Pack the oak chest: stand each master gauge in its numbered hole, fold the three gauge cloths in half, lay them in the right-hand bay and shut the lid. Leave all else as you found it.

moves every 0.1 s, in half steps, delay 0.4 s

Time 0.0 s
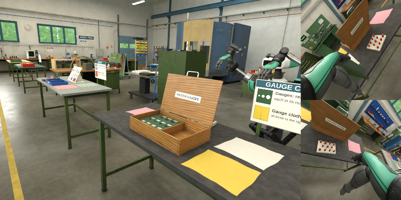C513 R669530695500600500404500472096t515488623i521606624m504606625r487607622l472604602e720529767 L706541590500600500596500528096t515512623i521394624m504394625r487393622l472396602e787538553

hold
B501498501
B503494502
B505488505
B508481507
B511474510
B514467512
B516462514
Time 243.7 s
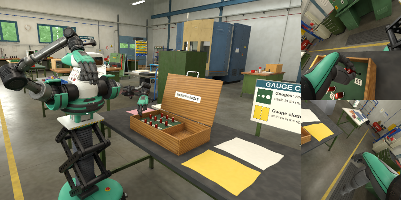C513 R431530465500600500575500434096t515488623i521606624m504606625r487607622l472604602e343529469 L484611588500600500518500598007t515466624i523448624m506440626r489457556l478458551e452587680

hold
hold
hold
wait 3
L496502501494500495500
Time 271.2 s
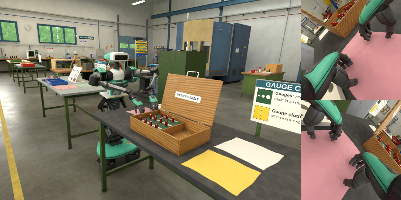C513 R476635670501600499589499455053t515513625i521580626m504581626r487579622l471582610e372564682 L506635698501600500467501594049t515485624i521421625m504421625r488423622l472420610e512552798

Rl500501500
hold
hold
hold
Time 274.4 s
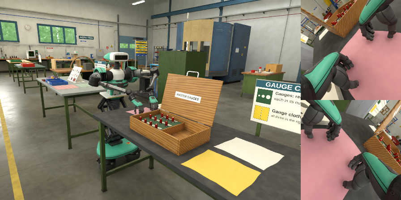C513 R476637670501600499589498455045t515507624i521567626m504567626r488567622l472572609e372565682 L506637698501600499467501594044t514491624i521433625m504433625r488432622l472432609e513553798

Ri500492499m500495500r500495500l500494500 Li500506500m500502499r500506500l500505500
Ri500493499m500496500r500495500l500494500 L500504503500500500500i500506500r500506500l500505500
Ri500498499m500496500r500495500l501494500 Li500506499r500506500l500505500
Rm500495500r500495500l501494500 Li500508499r500506500l501505500
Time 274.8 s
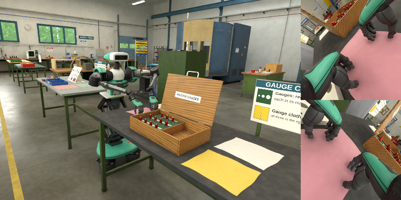C513 R476637670502600499589498455039t515507624i521562626m504559625r488560622l472565609e372565682 L506637698501600498467502594037t515490624i521440626m504438626r488440622l472440609e513553798

Rr500495500l500494500 Li499508498r500506500l501505500
Rm500495500r500494500l500494500 Lt500494500r500502500l500502500
Rt501515499i499494498m500499499r500497500l500497500 Lt501478498i499508497m500505499l500499500
Rt502530496i499486495m500495497l500498500 Lt502464492i499511495m500509497r500500499l500499500
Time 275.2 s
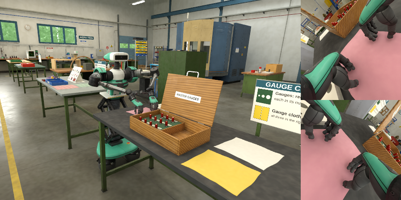C513 R476637670502600498589497455033t515507624i522558626m504553625r487554622l472557610e372565682 L506637698501600498467502594032t515489624i522445626m504440625r488447622l472446609e513553798

Rt503544489i498481492m500492495r500499500 Lt504455485i498515492m500513495r500502500l500501500
Rt504541486i498482492m501490495 Lt503468487i498513493m501512496r500502500l500502500
Rt503525490i500486495m501492497 Lt501502503i501495502m500499503
Rt500495504i503504503m500504504 Lt502501503m500498504
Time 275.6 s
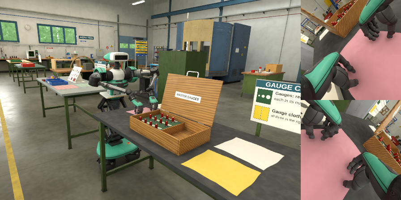C513 R476637670502600499589498455030t515509624i521558626m504549626r487548622l472550610e372565682 L506637698501600498467502594025t515487624i520456623m504440625r488451622l472450609e513553798

Rt500497504i501502502 Lt502498503m499500503
Rt500501503i501501501 Lt501495501m500503501
Rt500503501 Lt501495500m500503500
Rt500504501 Lt501493500
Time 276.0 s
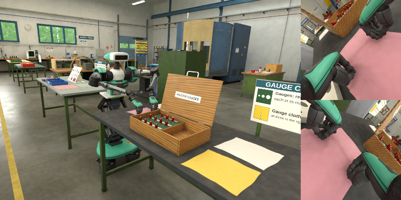C513 R476638670501600499589498455000t515538620i520546623m504541622r487546622l472549610e372565682 L506638698501600498467502594000t513464622i521456623m505452622r488453622l472451609e513554798

R502500499t500505500 L502500499t501493500
Rt500506500 Lt501492500
R502502499t500507499 Lt501489498i500501500
Rt500509499 Lt503478491i499509496m501506497
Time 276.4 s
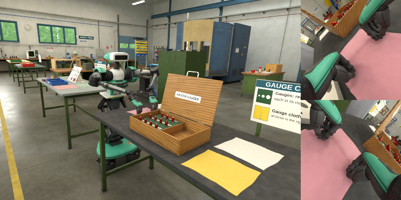C513 R476637670502600498589498455000t515537624i521548625m504546625r487547622l472549610e372565682 L506637698501600498467502594000t514463625i521452625m504452626r488453622l472451609e513553798

Rt501512496i499495498m500497498 Lt505464483i498519491m501510495
Rt503526488i498488494m501494496 Lt506459478i497523488m501512493
Rt505537479i497480490m501490494 Lt506461479
Rt506537478i497479489
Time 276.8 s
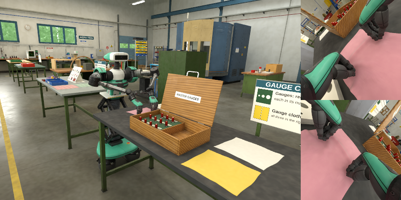C513 R476637670502600499590498455000t515538626i522549625m504547626r487547622l472549610e372565682 L506637698501600498467502594000t514460626i521450626m504452626r488453622l472451609e513553798

Rt506534480m500490494
hold
Ri496478489
Rt505533481
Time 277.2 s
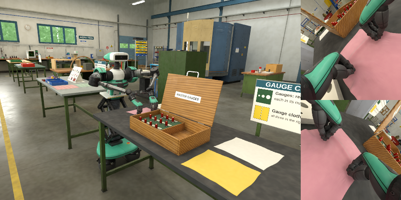C513 R476637670502600499589498455000t514544624i521550625m504546625r487547622l472549610e372565682 L506637698501600498467502594000t513453624i521450626m504452626r488453622l472451609e513553798

hold
hold
Ri496478489
hold
hold
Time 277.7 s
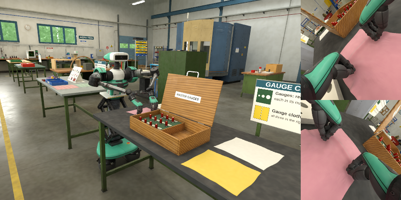C513 R476637670502600498589498455000t515546623i522550626m505546625r487547622l472549610e372565682 L506637698501600498467502594000t513453624i522450626m504452626r488453622l472451609e513553798

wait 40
R500502500t505532481i496479490 L500502500t507465480i497521489
Rt503519491i498490496m499501499r499510503l497508502 Lt504479490i498511495m500500498r498490503l497491502
Rt500481504i501519503m499531505r497530505l495531502 Lt501518504i501479504m498471504r497465505l494472503
Rt499449502i502547501m499555502r498552501l498544497 L500502500t499553501i503453501m499448502r499448501l499452495
Ri500549500m499550501r499547497l502538493 Lt500553500i501452499m500449499r499455497l503461493
Rt501454495i497538495m501538496r503532494l504524491 Lt502546494i498463494m503459495r503474495l504477492
Rt502467492m501517496r504518494l503512494 Lt503532492i497483495m503477493r502488496l503489495
Rt502472491i499506498m500505498r502505498l502507496 Lt502525492i499492497m501494498r502496498
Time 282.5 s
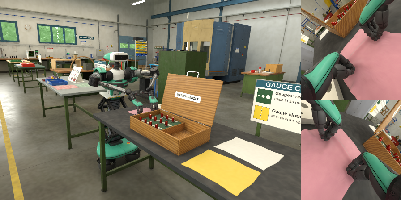C513 R476637670502600498589498455005t514539625i523557627m504560627r485567627l467570613e372565682 L506637698501600498467502594004t514459626i522441628m503440627r485430627l467431613e513553798

Rt501483493r500499500 Lt501516494i500497499m499503501
Rt500498499m500498501 Lt500507497
Rt499507503 Lt500501499
Rt499511504 Lt499498501m500502501
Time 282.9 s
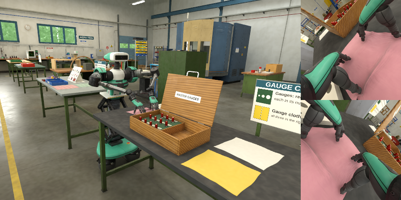C513 R476637670501600499590498455096t516485622i521606624m504608625r488610621l472601604e372565682 L506638698501600498467502594096t516514622i521396625m505388623r487393622l472399604e513553798

Rt499508503 L500500500t499492503
Lt499491504
R500500500t500503501 Lt499493503
hold
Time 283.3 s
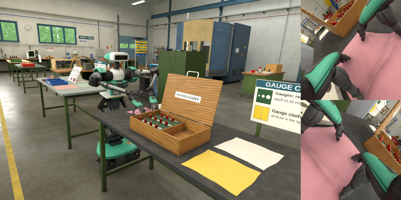C513 R476637670502600498589498455096t516479620i521606624m504607625r487608621l472604603e372565682 L506637698501600498467502594096t516523619i521396625m504393625r487393621l472397603e513553798

Rt500503501
hold
Lt500498501
Rt500503501
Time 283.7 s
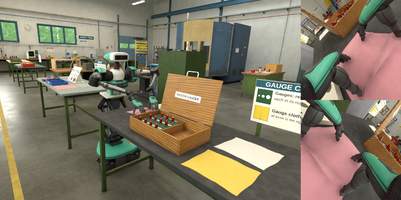C513 R476637670502600498589498455096t515486622i521606624m504607626r487608621l472604603e372565682 L506638698501600498467502594096t515514622i521396625m504394625r487393621l472397603e513553798

hold
hold
Rt500503501
hold
Rt499504501
hold
hold
hold
Rt500503501
hold
Rt501504501
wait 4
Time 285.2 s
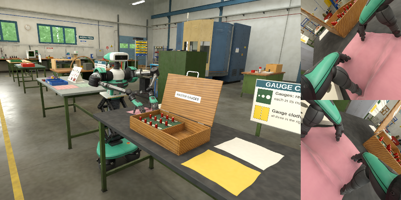C513 R476637670501600499590498455096t515489623i521606624m504607626r487608621l472604603e372565682 L506637698501600498467502594096t515512623i521396625m504394625r487393621l472397603e513553798

Rt501503500
hold
hold
hold
Rt500501500 Lt500498501
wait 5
Lt500499500
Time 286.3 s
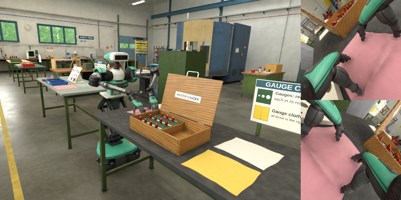C513 R476637670501600499590498455096t515491623i521606624m504607626r487608621l472604603e372565682 L506637698501600498467502594096t515512623i521396625m504394625r487393621l472397603e513553798

hold
hold
Rt501502501
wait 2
Rt501501500
hold
Lt501500500
hold
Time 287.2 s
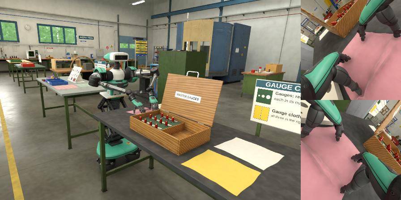C513 R476637670501600499589498455096t515491623i521606624m504607626r487608621l472604603e372565682 L506637698501600498467502594096t515512623i521396625m504394625r487393621l472397603e513553798

hold
Lt500500499
Lt500501499
Rm500500499 Lt499502499
Lt500500501
Lt500500501
hold
Rm500500501
hold
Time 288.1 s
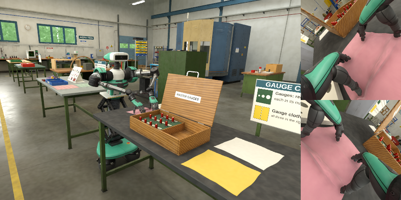C513 R476637670501600499590498455096t516491623i521606624m504606625r487608621l472604603e372565682 L506638698501600498467502594096t515513622i521396625m504394625r487393621l472397603e513553798

Lt500499501
hold
hold
hold
hold
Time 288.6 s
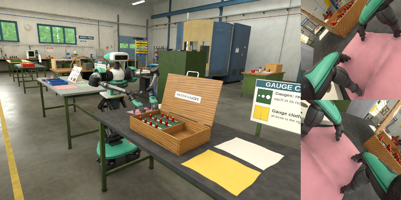C513 R476637670501600499590498455096t516491623i521606624m504607626r487608621l472604603e372565682 L506637698501600498467502594096t515513623i521396625m504394625r487393621l472397603e513553798

hold
hold
Lt500499501
hold
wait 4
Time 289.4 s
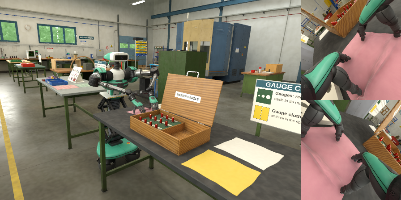C513 R476637670501600499590498455096t516491623i521606624m504607626r487608621l472604603e372565682 L506637698501600498467502594096t515512623i521396625m504394625r487393621l472397603e513553798

hold
hold
hold
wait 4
Lt501500500
